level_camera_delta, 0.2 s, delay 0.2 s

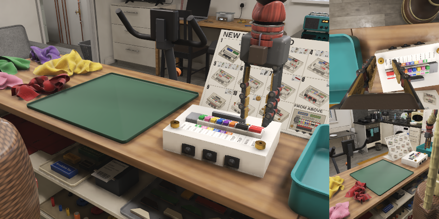R 212 314 664, 0 100 0, -80 0 59, 44. Base. Camera 480, 0 42 91, 100 0 0

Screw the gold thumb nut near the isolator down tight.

R463451485500483501536 B500500500
